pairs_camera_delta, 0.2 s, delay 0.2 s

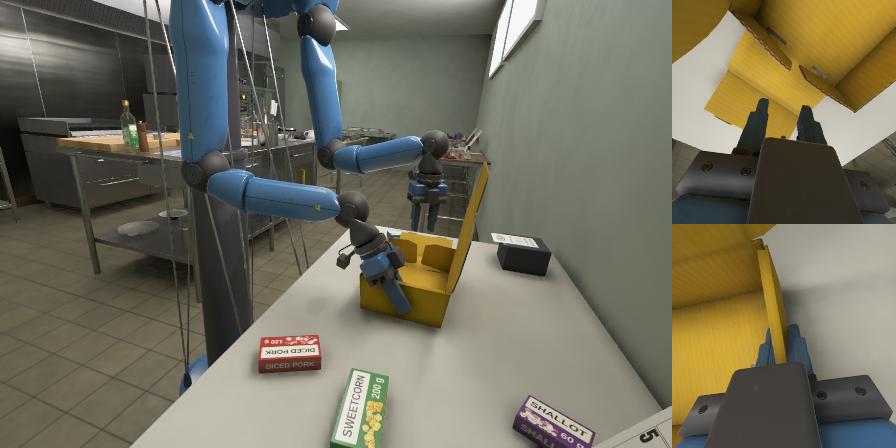R 141 165 673, 50 87 6, -39 28 -88, 13. L 244 7 922, -5 95 32, -100 -2 -9, 37. Base. Camera 400, 5 -95 -32

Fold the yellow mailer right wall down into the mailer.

R: position x=+0 y=+2 z=+0 rotation rx=-0.4 ry=+0.4 rz=-0.4 grip=-9 | L: position x=+16 y=-10 z=+38 rotation rx=+1.2 ry=-23.5 rz=-7.4 grip=-24 | base forward=+0 left=+0 turn_left=+0.0
